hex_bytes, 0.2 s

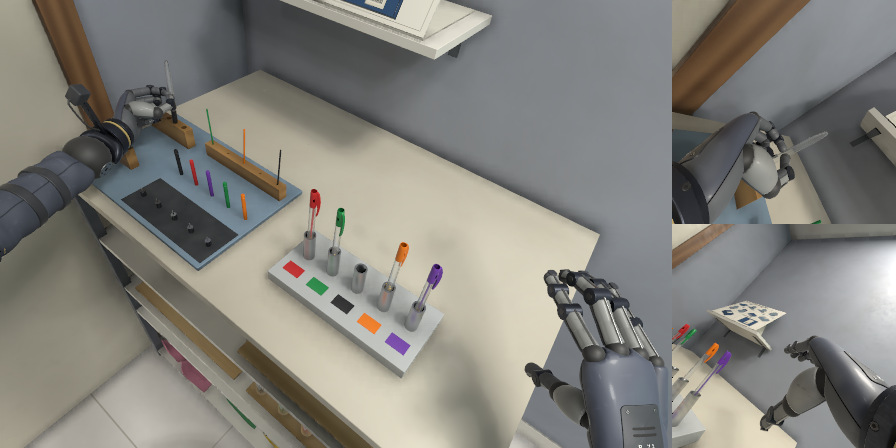R 257 372 215, -6 43 90, -3 -90 43, 96, tips 15 -12 123, 21 106 124, 4 106 125, -13 107 122, -28 104 102. L -294 438 749, 80 0 60, 60 -3 -80, 0, tips 18 -36 106, 19 -53 108, 7 -44 64, -10 -42 57, -22 -42 52. Base. Camera 553, 6 72 69, 100 -8 0

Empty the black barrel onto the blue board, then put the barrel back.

8008008008008008000008008008008008008008008008008008008008008008008027FF7F57FF81C7FFFF6800800800800800800800800800800800800800800800800800800
